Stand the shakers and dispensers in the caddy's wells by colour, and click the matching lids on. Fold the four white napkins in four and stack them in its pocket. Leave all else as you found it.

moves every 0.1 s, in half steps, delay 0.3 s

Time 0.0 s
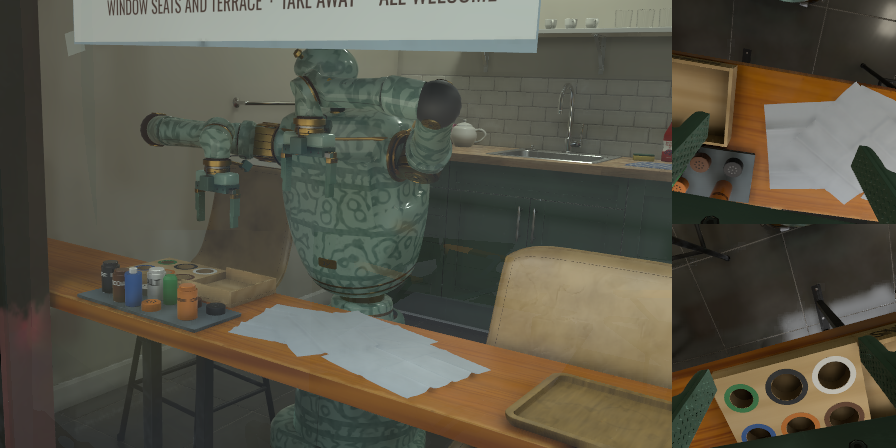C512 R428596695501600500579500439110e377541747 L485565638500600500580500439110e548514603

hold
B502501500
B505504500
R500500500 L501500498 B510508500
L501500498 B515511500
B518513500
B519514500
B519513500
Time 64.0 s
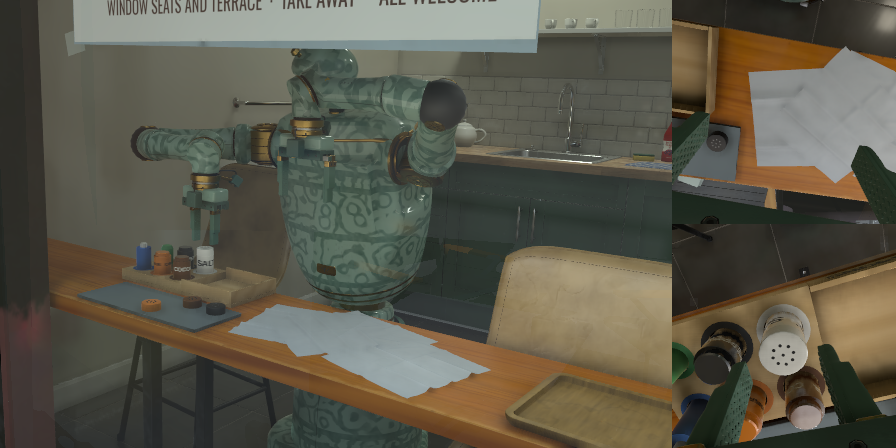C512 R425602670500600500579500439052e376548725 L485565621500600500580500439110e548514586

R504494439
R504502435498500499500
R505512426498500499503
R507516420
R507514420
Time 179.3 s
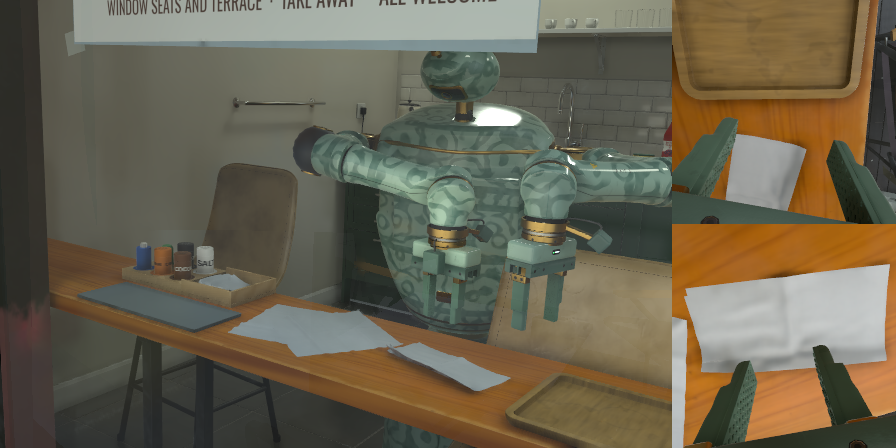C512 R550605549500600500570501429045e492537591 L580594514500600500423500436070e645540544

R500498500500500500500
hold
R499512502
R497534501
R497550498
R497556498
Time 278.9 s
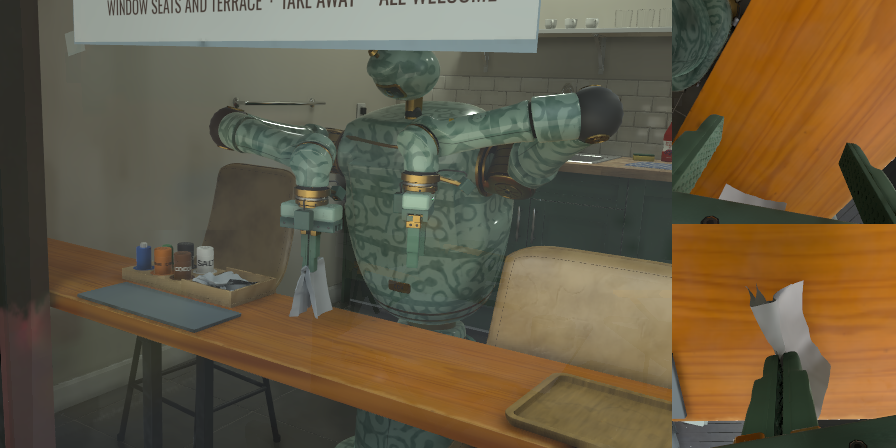C512 R490596590500600500592500462002e442532644 L539585574500600500478500402090e606515554

hold
hold
hold
hold
R487482518500492500500
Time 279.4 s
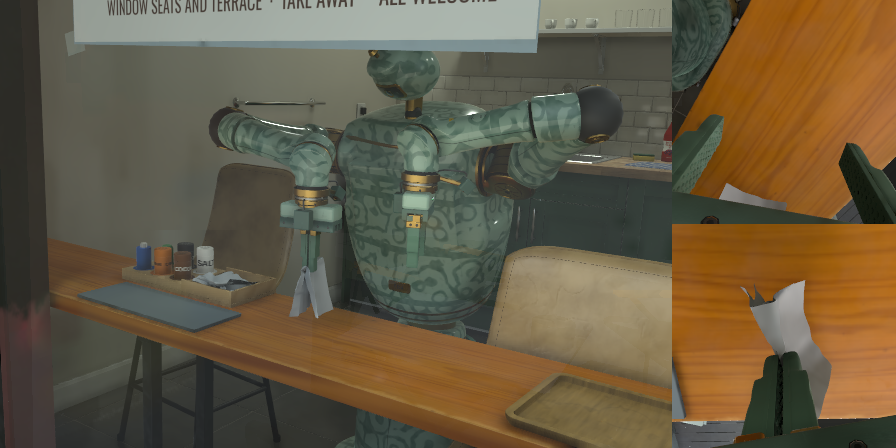C512 R490596590500600500592500462002e442532644 L539585574500600500478500402090e606515554

R473464533500482500500
R467458539500480500500
R468462537502478501500
R470476542504472498500e468506541
R467488548503466495500e465516546
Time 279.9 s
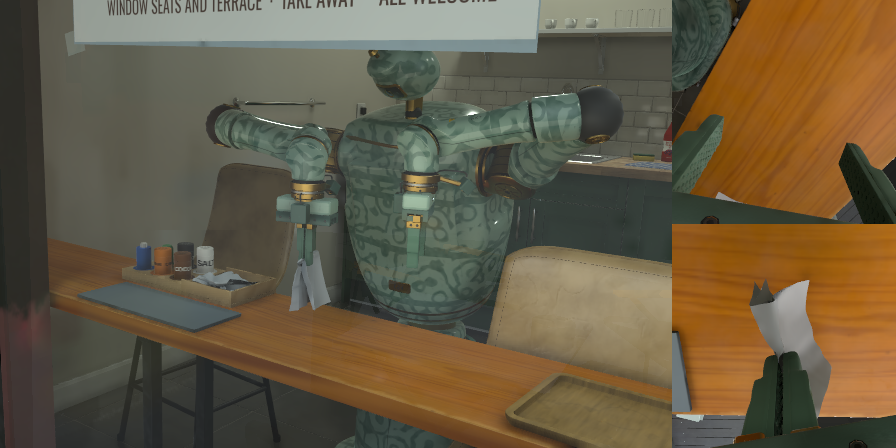C512 R487593593500600500595500468002e439530648 L539585574500600500478500402090e607515554

R464496551504464493500e464518551
R466496552504464493500e467520550
R466498552506464494500
R466498552506464494500
R466496552504464493500
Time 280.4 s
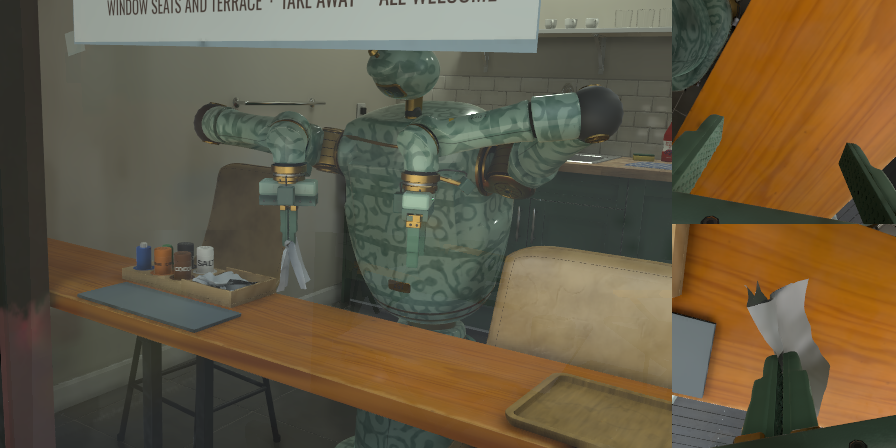C512 R478587604503600501600497494002e430531660 L539585574500600500478500402090e607515554

R466496552504464493500
R466498552506464494500
R467496550506464494500
R467496550504464493500
R466496552504464493500
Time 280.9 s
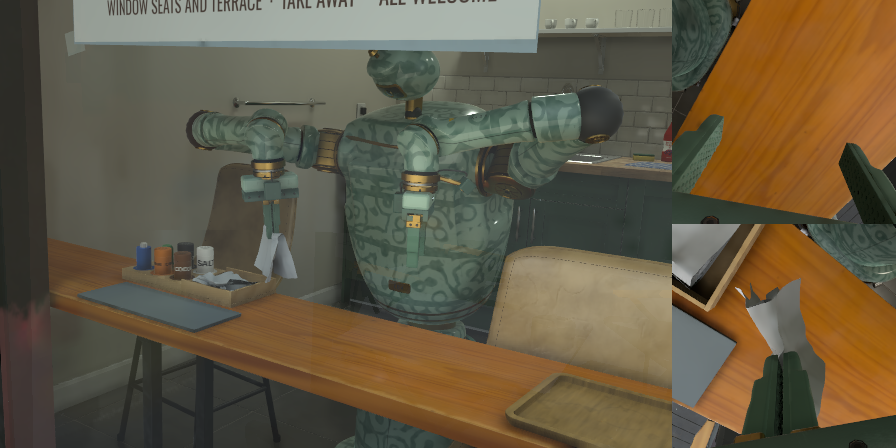C512 R469586618508599507596491527002e423536675 L539585574500600500478500402090e607515554

R464498551506464494500
R466498552505466496500
R470502561504470493500
R476506570504474493500
R479508574505474491500
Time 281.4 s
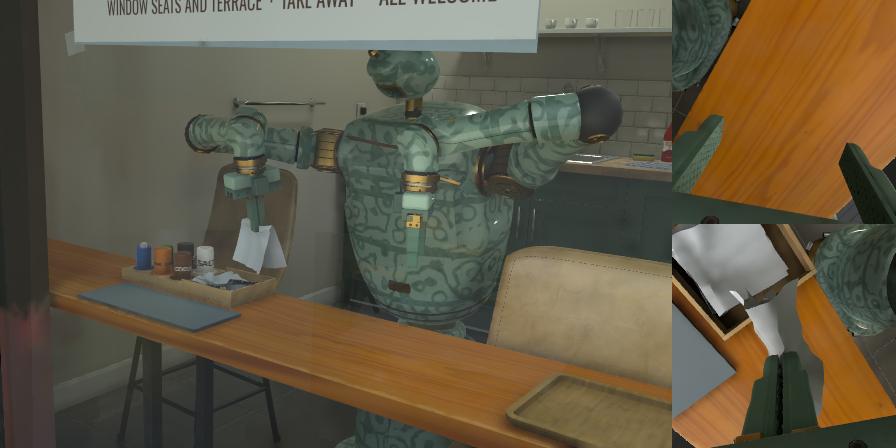C512 R460586632511598514581483556002e420539688 L539585574500600500478500402090e607515554

R479510574503476490500
R478510575503476490500
R480510572504478493500
R495524555505486496500
R509536536
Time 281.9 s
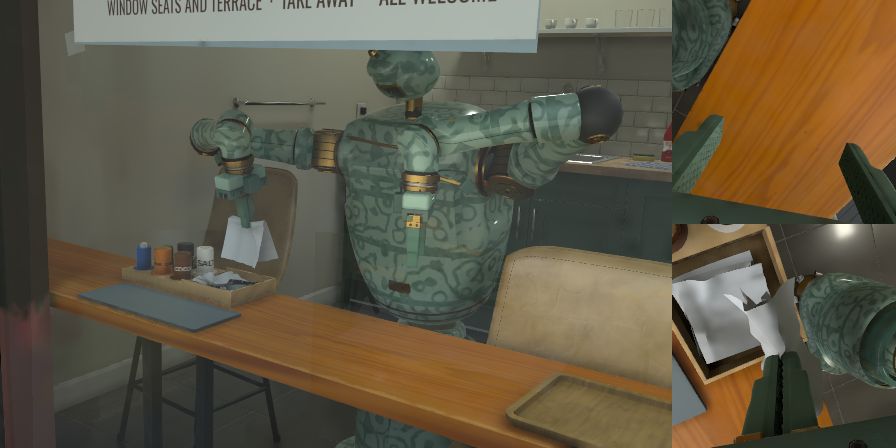C512 R452587650514597519562476574002e419542707 L539585574500600500478500402090e607515554

R511526516
hold
hold
hold
hold
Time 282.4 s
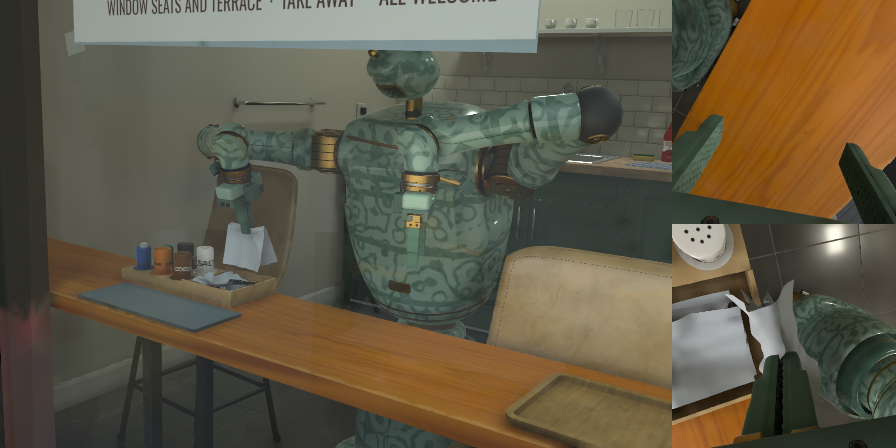C512 R451594662515596523553472580002e422546719 L539585574500600500478500402090e607515554

hold
hold
hold
hold
hold
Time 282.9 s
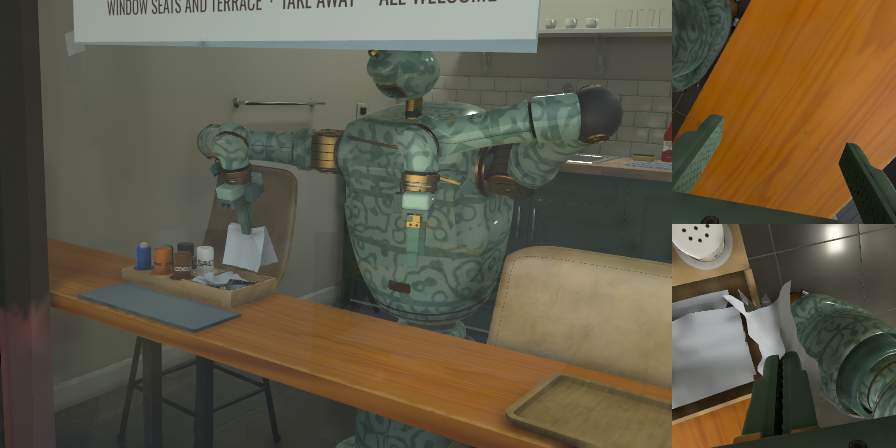C512 R451594662515596523553472580002e422546719 L539585574500600500478500402090e606515554

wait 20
R500502500
R498510496
R494520491
R491526488
R489524487
R489520484501500498500
R486516480504500498500
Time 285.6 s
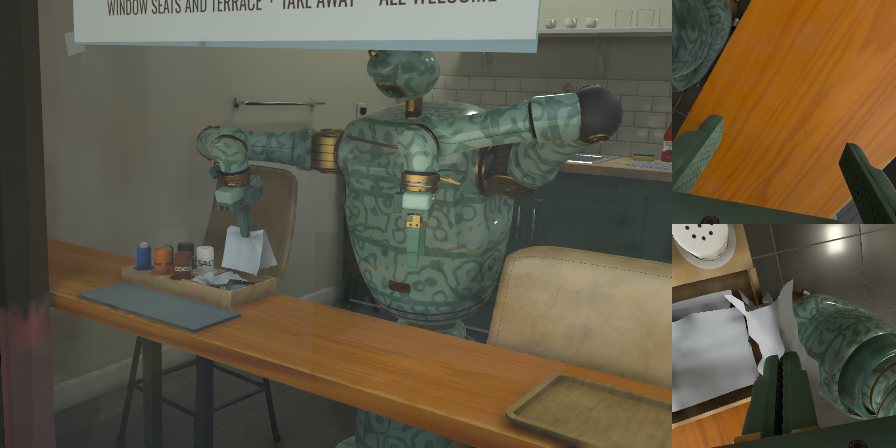C512 R450597661515596523553472580002e421547717 L539585574500600500478500402090e606515554

R486516477505500496500
R486514477505498496500
R487514478505500496500
R487516478507500497500
R485518479508500495500
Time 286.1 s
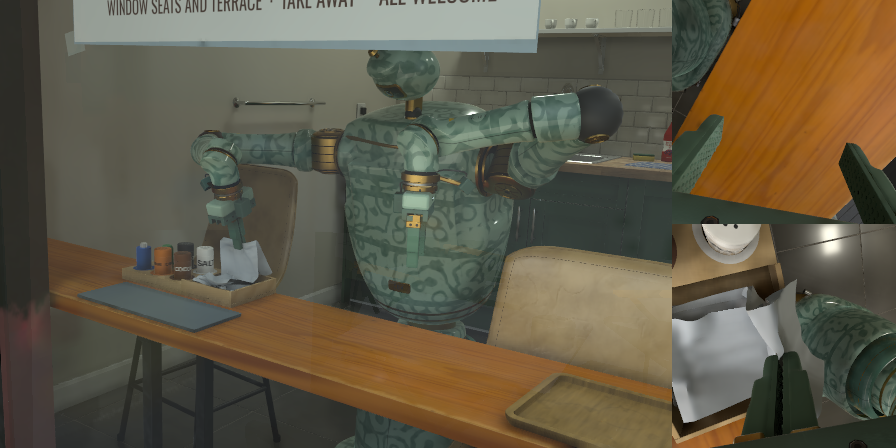C512 R447602656517595526553469579002e420549713 L539585574500600500478500402090e606515554

R485516479508500495500
R486514480508500495500
R488512481508500495500
R488512481506500494500
R488512481505500496500
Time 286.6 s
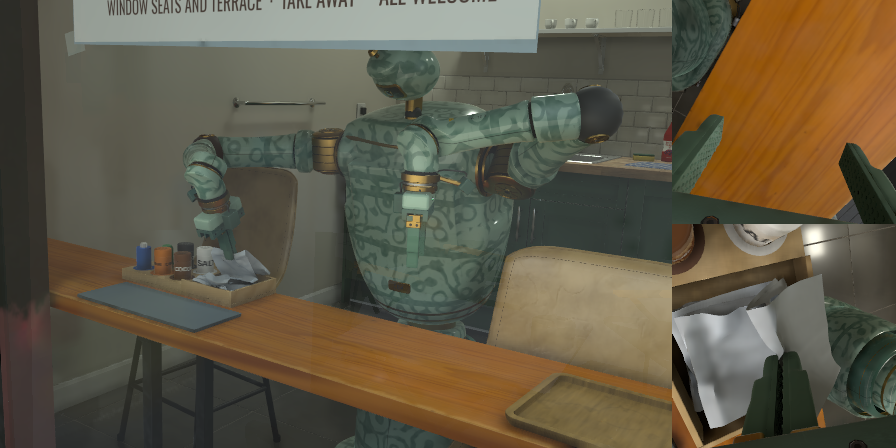C512 R443607649522592533551460576002e419552702 L539585574500600500478500402090e606515554

R489512484507498497500
R490510485508500495500
R492508486508500495500
R492508486508500495500
R491506488505500496500
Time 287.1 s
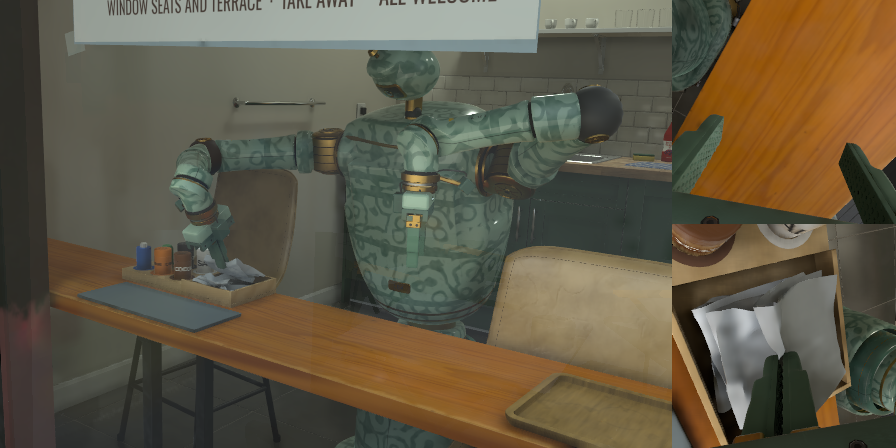C512 R440610645525589539549454574002e419553696 L539585574500600500478500402090e606515554

R493506489505500496500
R495508490505500496500
R494508491507500497500
R496510495
R498512499
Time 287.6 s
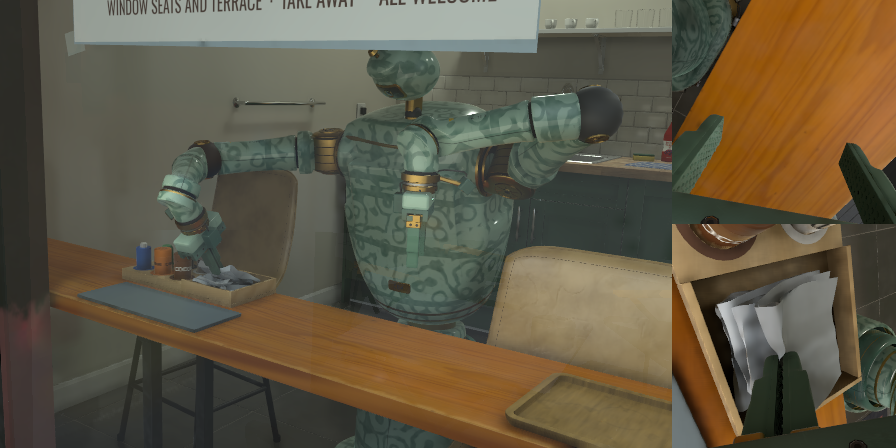C512 R437613640530584545546446570002e420554687 L539585574500600500478500402090e606515554

R502514501
R502512501
R502508501
R500502500
hold
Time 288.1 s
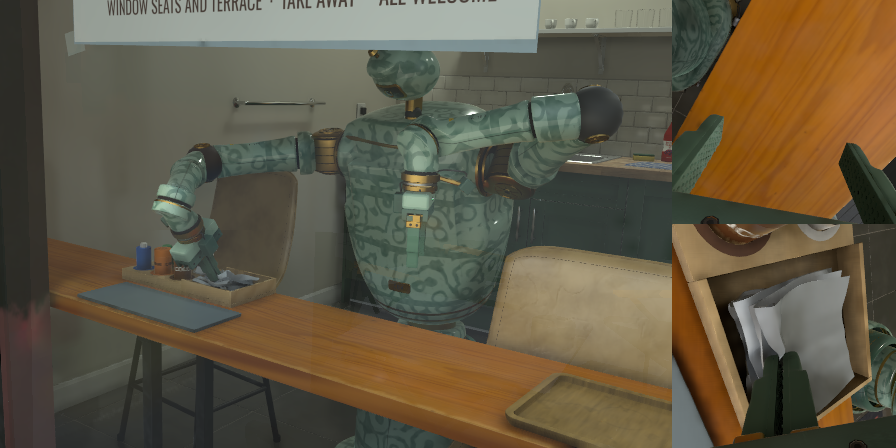C512 R436616639531583547546444569002e420556686 L539585574500600500478500402090e606515554

hold
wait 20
R502496501497500501516
R500492500496500502518
R498490499
R496488495
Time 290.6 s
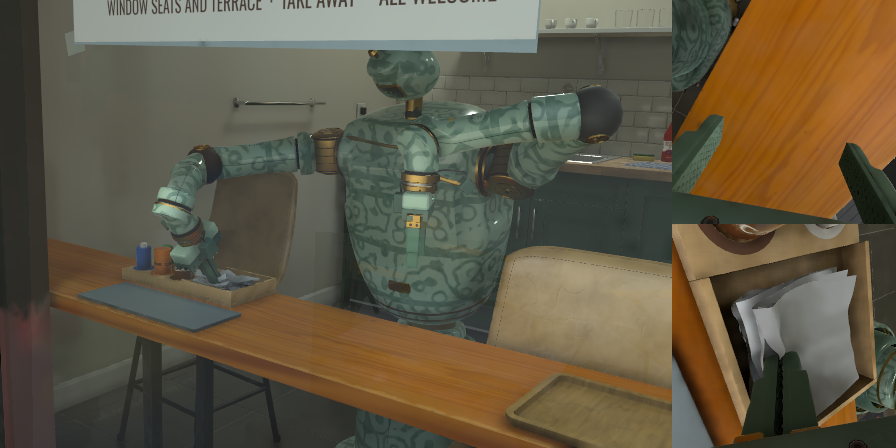C512 R436617639530583547546444569002e420557685 L539585574500600500478500402090e606515554

R495486492497500501500
R494484491496500502504
R494480491492500505500
R495478490488500509500
R495474490484500511500
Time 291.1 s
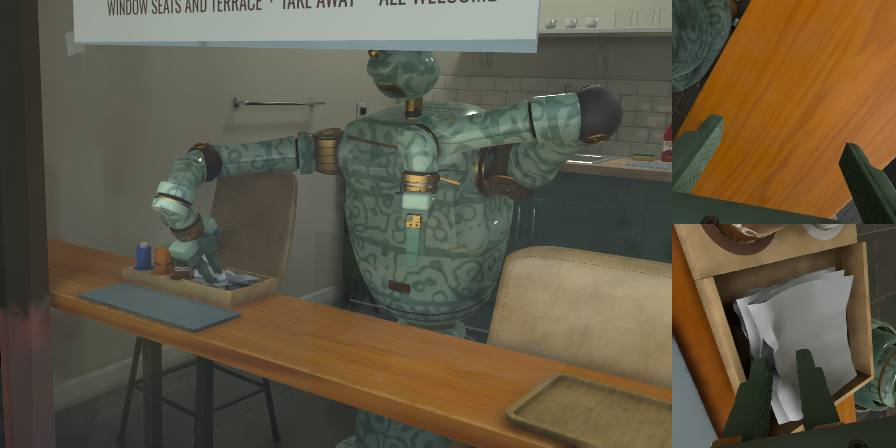C512 R436614638530584545547447571020e420555686 L539585574500600500478500402090e606515554

R494474491484500511507
R498474499482506515500
R503476507480512518504
R507476511479516520500
R507476511480516518505
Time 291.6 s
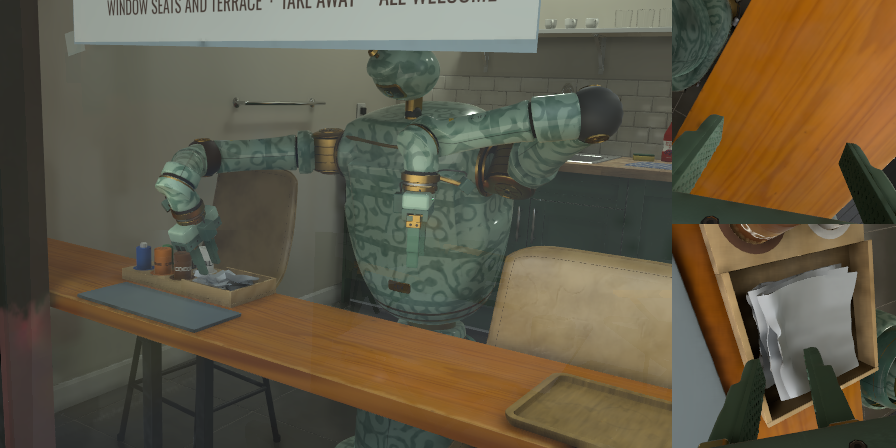C512 R434608635523591534550459576031e419553689 L539585574500600500478500402090e606515554

R507476511479516520500
R505478510480516518503
R505484510488524512500
R506492509497532505503
R506498509499536502500
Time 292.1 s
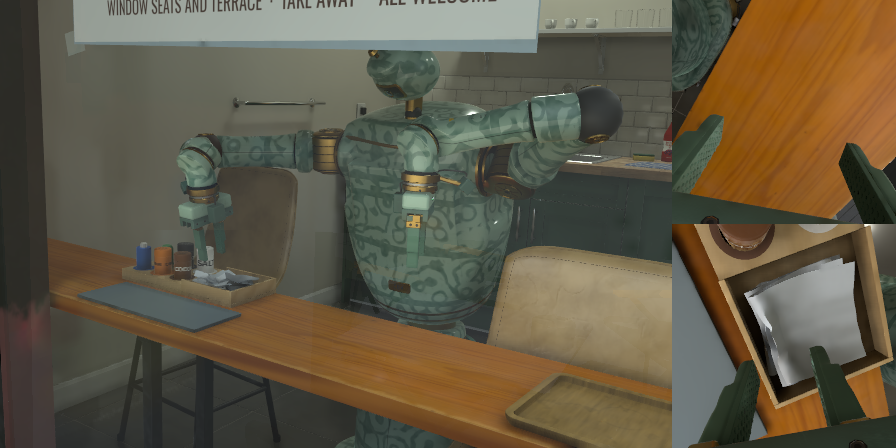C512 R435602637509599513566485574040e419550703 L539585574500600500478500402090e607515554

R508498510499536502503
R507496511499536502500
R506496509501538503503
R506498509501538503500
R506498509499536502503
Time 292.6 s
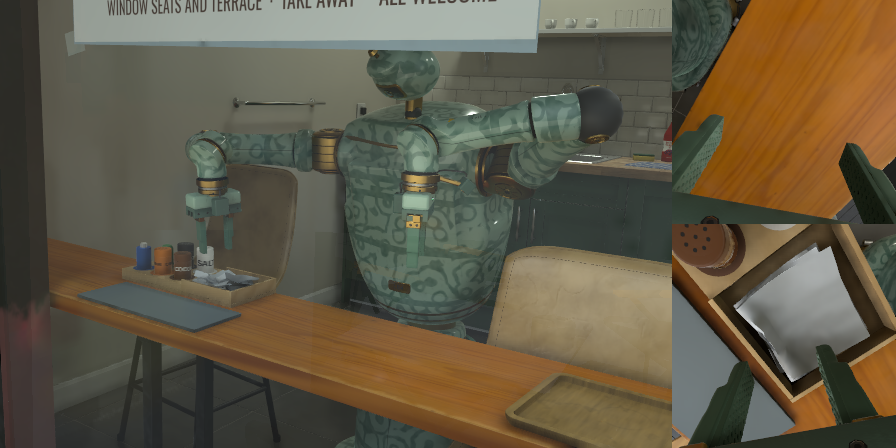C512 R437600640504600505586494550049e420548709 L539585574500600500478500402090e606515554

R505496510499536502500
R506496509499536502503
R506496509499536502500
R506496509501536503503
R507496511501536503500
